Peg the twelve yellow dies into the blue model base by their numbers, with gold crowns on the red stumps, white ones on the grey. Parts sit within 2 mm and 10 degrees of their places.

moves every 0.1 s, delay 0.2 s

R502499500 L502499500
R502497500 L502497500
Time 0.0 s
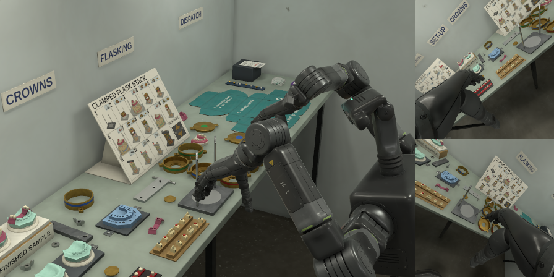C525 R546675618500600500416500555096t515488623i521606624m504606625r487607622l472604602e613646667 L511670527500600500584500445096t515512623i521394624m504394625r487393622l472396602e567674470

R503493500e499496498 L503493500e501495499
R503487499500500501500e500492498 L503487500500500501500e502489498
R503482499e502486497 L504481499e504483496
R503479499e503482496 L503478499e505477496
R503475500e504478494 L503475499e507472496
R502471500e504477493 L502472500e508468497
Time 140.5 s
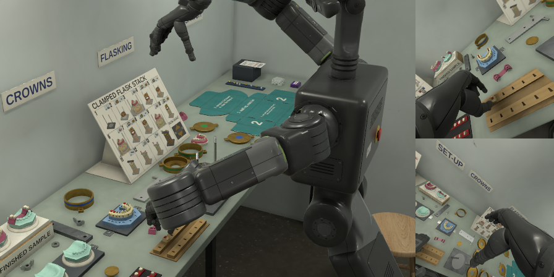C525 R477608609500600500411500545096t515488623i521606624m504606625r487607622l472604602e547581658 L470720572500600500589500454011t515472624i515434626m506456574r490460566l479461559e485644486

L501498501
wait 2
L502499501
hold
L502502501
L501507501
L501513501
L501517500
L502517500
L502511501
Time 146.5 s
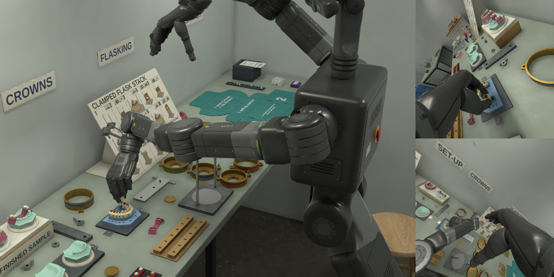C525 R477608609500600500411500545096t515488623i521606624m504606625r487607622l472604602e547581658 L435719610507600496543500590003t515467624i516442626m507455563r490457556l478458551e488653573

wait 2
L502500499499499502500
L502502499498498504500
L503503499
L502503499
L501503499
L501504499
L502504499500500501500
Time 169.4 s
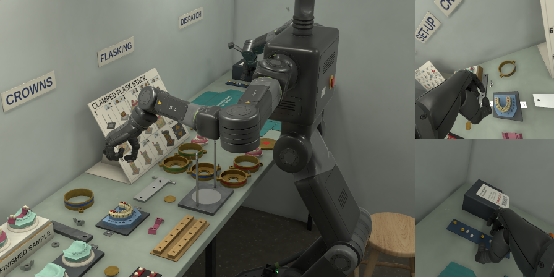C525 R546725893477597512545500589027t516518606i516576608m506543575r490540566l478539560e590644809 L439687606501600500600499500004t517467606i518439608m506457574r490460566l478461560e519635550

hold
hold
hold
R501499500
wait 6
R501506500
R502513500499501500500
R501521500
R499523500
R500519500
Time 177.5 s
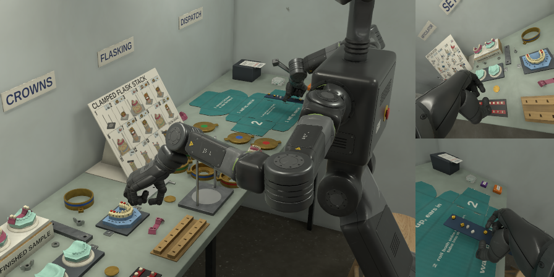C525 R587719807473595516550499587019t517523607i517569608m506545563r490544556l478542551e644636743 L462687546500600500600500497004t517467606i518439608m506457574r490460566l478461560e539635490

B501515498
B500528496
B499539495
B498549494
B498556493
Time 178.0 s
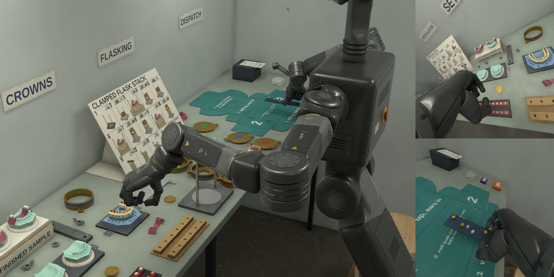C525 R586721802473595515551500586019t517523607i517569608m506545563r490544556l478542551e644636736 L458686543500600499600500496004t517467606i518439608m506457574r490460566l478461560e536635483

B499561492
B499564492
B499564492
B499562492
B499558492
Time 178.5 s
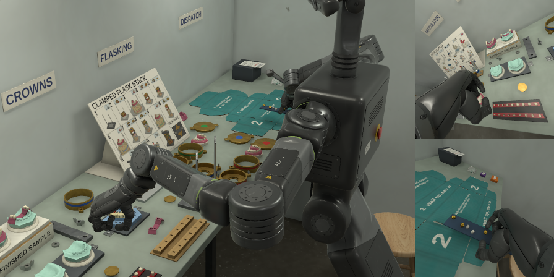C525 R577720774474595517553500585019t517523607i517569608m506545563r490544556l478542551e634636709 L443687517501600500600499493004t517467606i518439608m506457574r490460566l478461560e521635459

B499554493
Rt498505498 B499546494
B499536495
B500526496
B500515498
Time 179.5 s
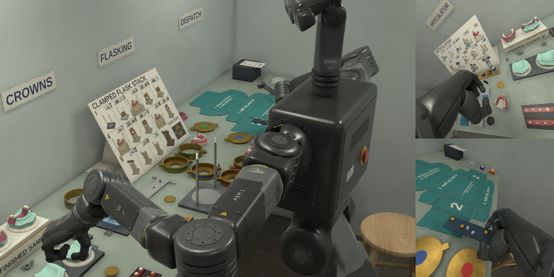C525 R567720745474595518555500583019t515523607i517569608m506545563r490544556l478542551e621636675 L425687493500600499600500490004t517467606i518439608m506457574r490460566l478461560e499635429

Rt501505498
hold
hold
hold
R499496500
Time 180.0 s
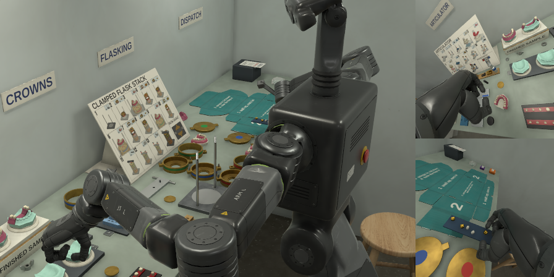C525 R567720745474595518555499583019t516523607i517569608m506545563r490544556l478542551e621636675 L425687492501600500600499490004t517467606i518439608m506457574r490460566l478461560e499635429

R498490498
R494483492
R488478486500499500500
R480473477500498500500
R474471469500497500500
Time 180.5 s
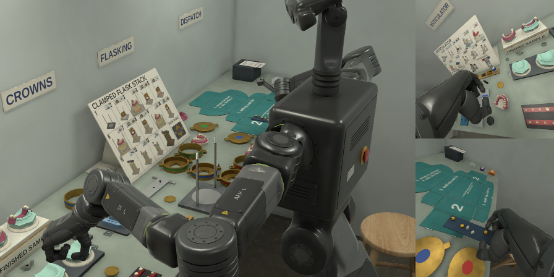C525 R566716743474595518555500583019t516523607i517569608m506545563r490544556l478542551e623636675 L425687493501600500600499490004t517467606i518439608m506457574r490460566l478461560e499635429

R466470459500494500500
R460470453500491500500
R455470447501488500500
R453470445501485500500
R452471444501482500500
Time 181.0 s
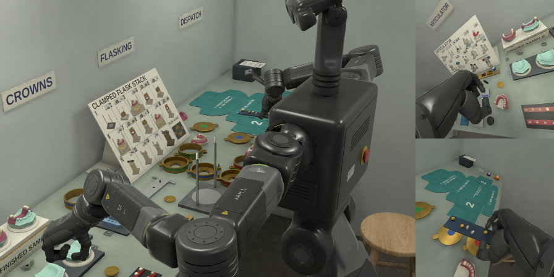C525 R551702725473595516547499588019t516523607i517569608m506545563r490544556l478542551e625634674 L425687492501600500600499490004t517467606i518439608m506457574r490460566l478461560e499635429

R452471443500481500500
R454473443500480501500e478496509
R455474441500479501500e474494509
R458476440501479501500
R459478438501480501500
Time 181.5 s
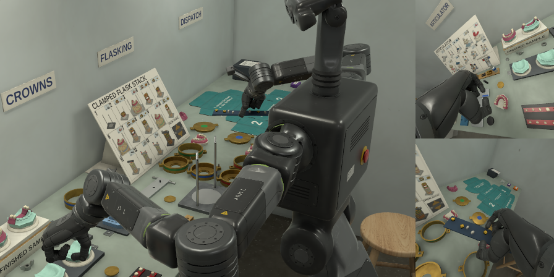C525 R528688697468594508519498598019t516523607i517569608m506545563r490544556l478542551e617633677 L425687492501600500600499490004t517467606i518439608m506457574r490460566l478461560e499635429

R461480437500480501500
R462482434500480501500
R465485433500480501500e450493504
R467487432500480501500e447491500
R469489430500479501500
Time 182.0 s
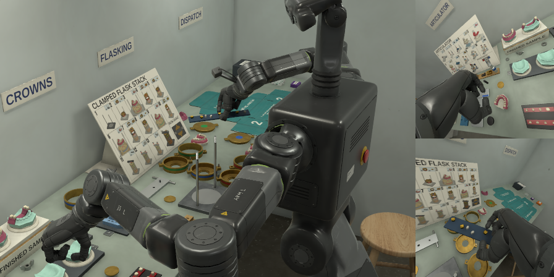C525 R508678665466594499484496599019t516523607i517569608m506545563r490544556l478542551e599631681 L425687492501600500600499490004t517467606i518439608m506457574r490460566l478461560e499635429

R472492429500480501500
R474493427500479501500
R476496427500480501500
R478498426500480501500e438496478
R480500426500480501500e440497473
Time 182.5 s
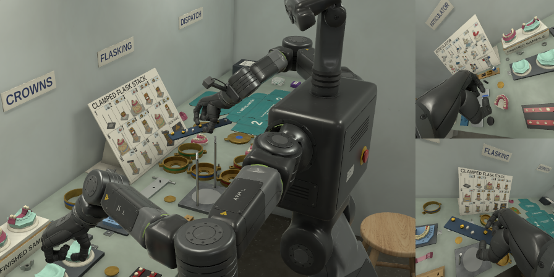C525 R493674630467594488452495588019t516523607i517569608m506545563r490544556l478542551e571628679 L425687492501600500600499490004t517467606i518439608m506457574r490460566l478461560e499635429

R480501426500479501500e443499469
R481507428499480501500e448505466
R482519433499482502500
R484537440499483502500
R487553454499486501500
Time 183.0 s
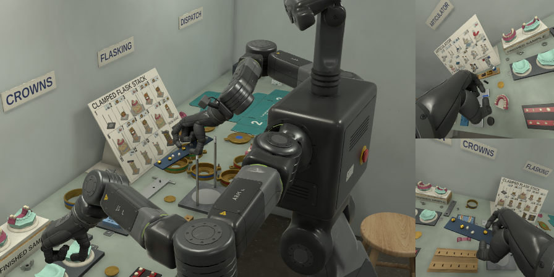C525 R483675593472593478426494567019t516523607i517569608m506545563r490544556l478542551e541628665 L425687492501600500600499490004t517467606i518439608m506457574r490460566l478461560e499634429

R491563468499489501500
R495565482500492501500
R498560491500495501500
R500551497
R501542499499499500500
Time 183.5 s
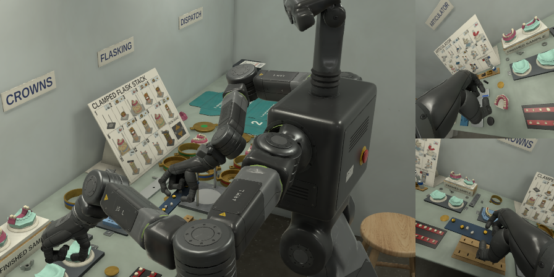C525 R478702574476593472414493550019t516523607i517569608m506545563r490544556l478542551e529643651 L425687492501600500600499490004t517467606i518439608m506457574r490460566l478461560e499635429

R501530501
R501520502t501505498
R501511502
hold
R500501501
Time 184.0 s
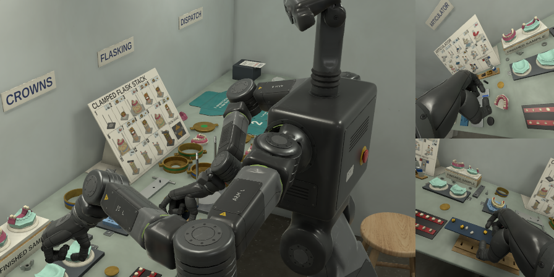C525 R478719573476593471413493549019t516523607i517569608m506545563r490544556l478542551e530655649 L425687492501600500600499490004t517467606i518439608m506457574r490460566l478461560e499635429

hold
hold
hold
hold
hold
R502498501
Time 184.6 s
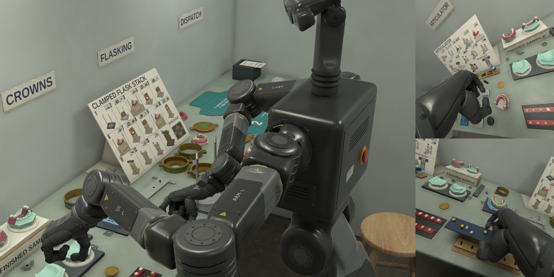C525 R477720573476593471413493549019t517523607i517569608m506545563r490544556l478542551e530656649 L425687492501600500600499490004t517467606i518439608m506457574r490460566l478461560e499635429

R502499502
hold
hold
hold
hold
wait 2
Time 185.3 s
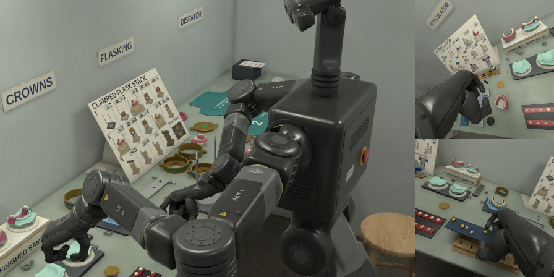C525 R478720573476593471413493549019t517523607i517569608m506545563r490544556l478542551e530656649 L425687492501600500600499490004t517467606i518439608m506457574r490460566l478461560e499635429

R501505501500498500500e493490495
R501512501500497500500e485476491
R501519501500496501500e473457479
R501521501500496500500e466446464
R500517503e475461469
R500510503502499499500e489486484
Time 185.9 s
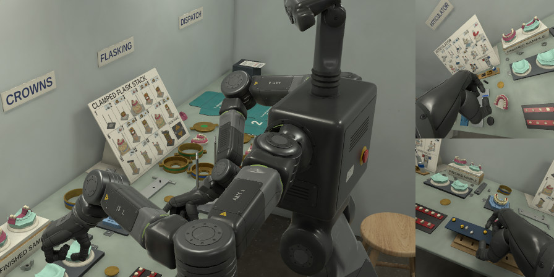C525 R478725573477592470411492545019t517523607i517569608m506545563r490544556l478542551e525648646 L425687492501600500600499490004t517467606i518439608m506457574r490460566l478461560e499635429

R501506502502500499500e499506497
R502505501502500499500e501510500
R501504501502500499500e502511501
R500504500502500499500e502511501
R500503500e501508500
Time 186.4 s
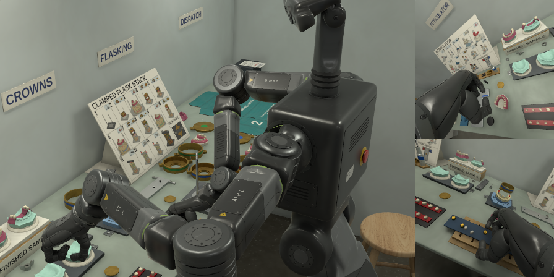C525 R478731574478594472410492544019t517523607i517569608m506545563r490544556l478542551e519640638 L425687492501600500600499490004t517467606i518439608m506457574r490460566l478461560e499635429

Re500504499
hold
hold
hold
Rt500502499i501496498
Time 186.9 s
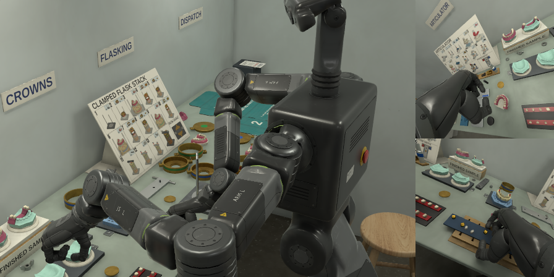C525 R478731574479594473410493544019t517523606i517569609m506545563r490544556l478542551e520643639 L425687492501600500600499490004t517467606i518439608m506457574r490460566l478461560e499635429

Rt499500500i500499500e502507501
Rt500499500i500501500
Rt500498500i500502500
Rt500497500i500503500
Rt499494501i499507500m500499504r500499502l500499501
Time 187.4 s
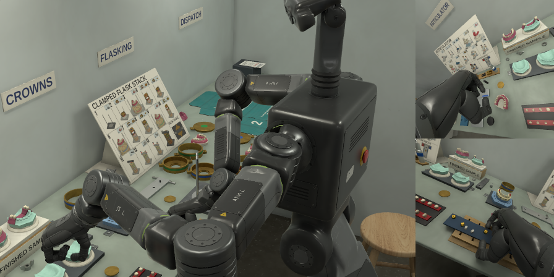C525 R478732574479594473410493544019t517523606i517570609m506545563r490544556l478542551e521644640 L425687492501600500600499490004t517467606i518439608m506457574r490460566l478461560e499635429

Rt499496500i499506499m500499507r500498506l501498505
Rt498497500i499504499m500498507r500498504l500499503
Ri500501499m500500506r500498506l501499505
Rm500500504r500499505l501499504
Rt500499500m500501503r500499505l501499504
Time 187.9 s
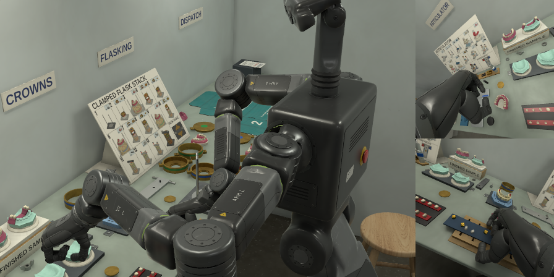C525 R478732574479594473410492544027t516518606i516577608m506543570r490541560l478540555e521644640 L425687492501600500600499490004t517467606i518439608m506457574r490460566l478461560e499635429

Rr500500502
Rm500500501r500500501l500500501
Rl500500501
Rt500498500
hold
R501497500e501502501
R501493500e503503504
R501482501t499500500e506501509
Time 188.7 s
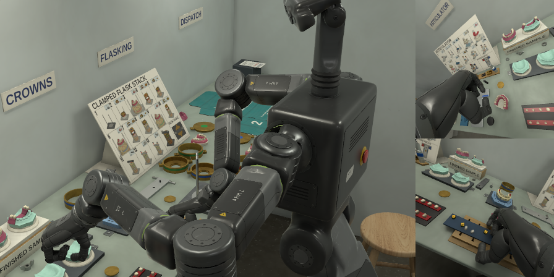C525 R478732574479594473410493544028t516517607i516577608m506543574r490540566l479539560e521644640 L425687492501600500600499490004t517467606i518439608m506457574r490460566l478461560e499635429

R500470502t500501500e508497513
R501453503501500500500e506480514
R501439506501501499500e504460512
R503428515503501498500
R505426526505502496500
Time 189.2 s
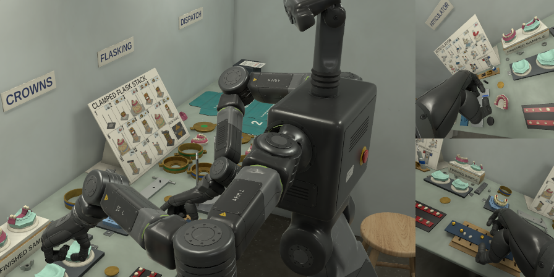C525 R478721574479594474410493544028t516517607i516577608m506543574r490540566l479539560e523642645 L425687492501600500600499490004t517467606i518439608m506457574r490460566l478461560e499635429

R508431541507502494500
R510440554507503494500
R513451564507503494500
R514460571507503493500
R514466574507502493500
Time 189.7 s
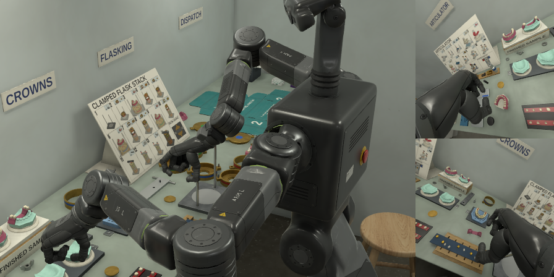C525 R481688589485597483411494546028t516517607i516577608m506543574r490540566l479539560e535613656 L425687492501600500600499490004t517467606i518439608m506457574r490460566l478461560e499635429

R514468575508502493500e562479525
R514468575508502494500e561484520
R514468573507503494500e558490516
R513472567505502495500e551498513
R512476558503501497500e543502509
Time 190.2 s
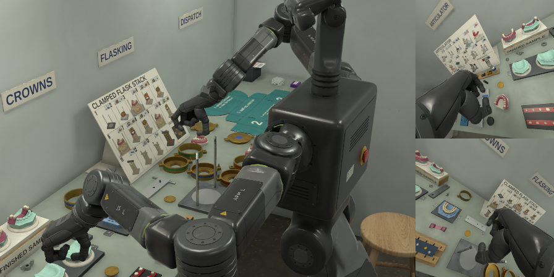C525 R488671625495600495413498549028t516517607i516577608m506543574r490540566l479539560e565601671 L425687492501600500600499490004t517467606i518439608m506457574r490460566l478461560e499635429

R509482545502500498500e531504506
R506488530
R503493516
R501496507
hold
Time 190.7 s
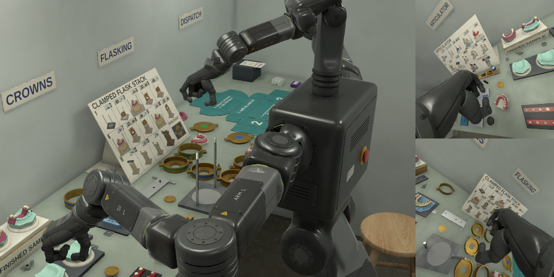C525 R494660651500600500414500551028t516517607i516577608m506543574r490540566l479539560e585602675 L425687492501600500600499490004t517467606i518439608m506457574r490460566l478461560e499635429

hold
hold
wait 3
R500501500
hold
hold
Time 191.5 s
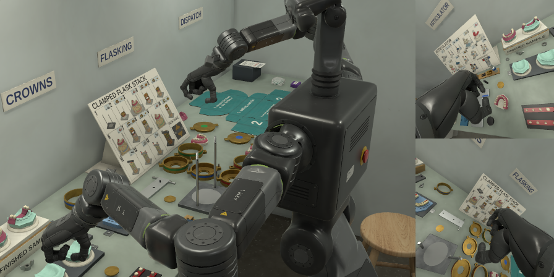C525 R494659652500600500414500551028t516517607i516577608m506543574r490540566l479539560e586602675 L425687492501600500600499490004t517467606i518439608m506457574r490460566l478461560e499635429

hold
L504502506i500499500
L508505512
L514511523500502500500
L520515534500505500500
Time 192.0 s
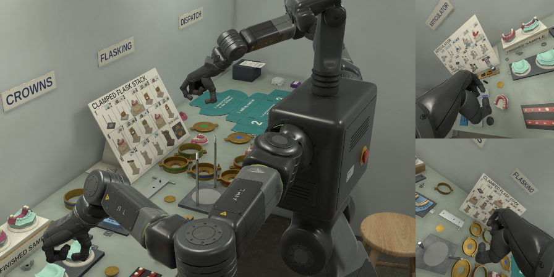C525 R494660652500600500414500551028t516517607i516577608m506543574r490540566l479539560e586602675 L426688493501600500600499490005t517467606i518438608m506457574r490460566l478461560e499635429

L527522545500509500500
L533526553500513500500
L535528556500515500500
L535528557500516500500
R501499501 L534527556501515500500e458502533
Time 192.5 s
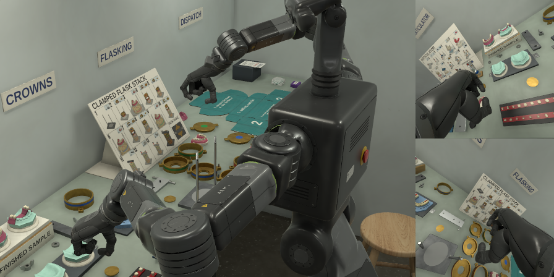C525 R494660652500600500414500551028t516517607i516577608m506543574r490540566l479539560e586602675 L438698512500600499597499477005t517467606i518438608m506457574r490460566l478461560e491633433

L535528556501515500500e456505542
L533526553501514500500e458508547
L532526550500512500500e461513550
L526521542500508500500e469515547
L521515532e478515539
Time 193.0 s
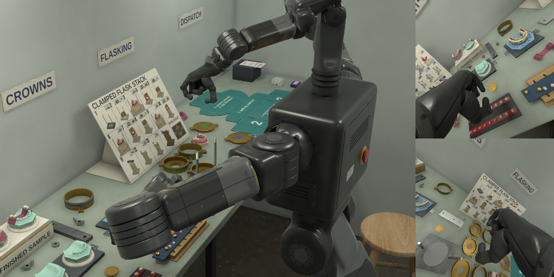C525 R494660652500600500414500551028t516517607i516577608m506543574r490540566l479539560e586602675 L454712539500600500589500454005t517467606i518438608m506457574r490460566l478461560e470635451

L513509520e486508525
L508504510
L503501503
hold
hold
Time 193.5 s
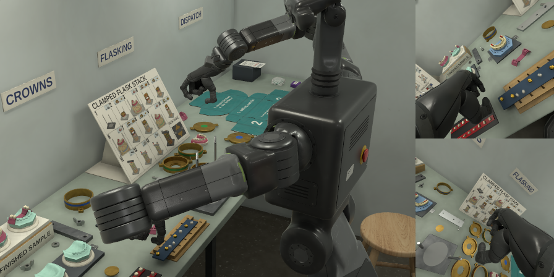C525 R494660652500600500414500551028t516517607i516577608m506543574r490540566l479539560e586602675 L462718551500600500586500449005t517467606i518438608m506457574r490460566l478461560e460640468

hold
hold
hold
L501499499
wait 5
L505500503501499501500i500501499
L510503508501496501500
L519507516501489502500i500501500
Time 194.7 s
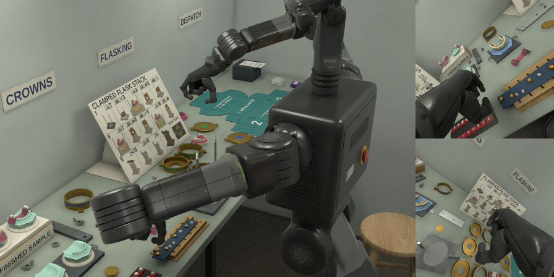C525 R494660652500600500414500551028t516517607i516577608m506543574r490540566l479539560e586602675 L462718551500600500586500449005t517467606i518438608m506457574r490460566l478461560e460641468

L525510522501482503500
L527512523501482504500
L522512519501486503500e496529548
L513509510501493502500e500517528
L507507503e500507513
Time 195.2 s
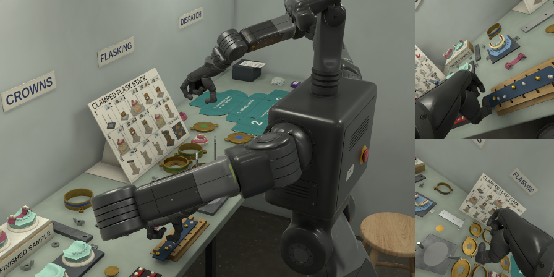C525 R494660652500600500414500551028t516517607i516577608m506543574r490540566l479539560e586602675 L472722559496600501595504469005t517467606i518439608m506457574r490460566l478461560e456651485

L502503499e501503503
L501501499500500500500e500501501
hold
hold
hold
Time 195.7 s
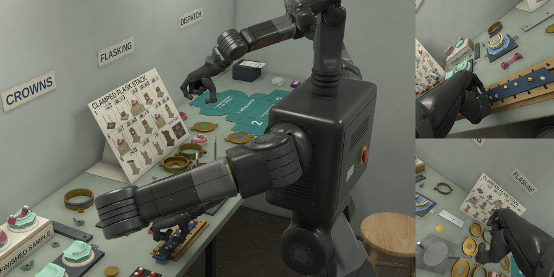C525 R494660652500600500414500551028t516517607i516577608m506543574r490540566l479539560e586602675 L474725561495600502596506473005t517467606i518439608m506457574r490460566l478461560e456656493

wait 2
L500503500
L500507501
L501512501
L501513500
L501511499500501499500
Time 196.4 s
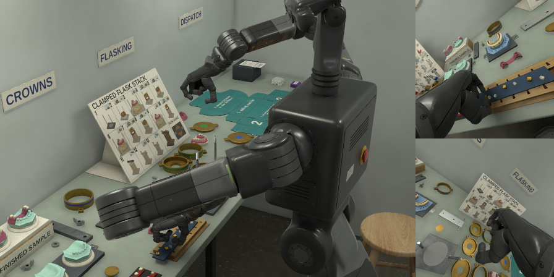C525 R494660652500600500414500551028t516517607i516577608m506543574r490540566l479539560e586602675 L474727562495600502596506473005t517467606i518439608m506457574r490460566l478461560e456657493

L501507499
L500502499500500500500
hold
hold
L500499500
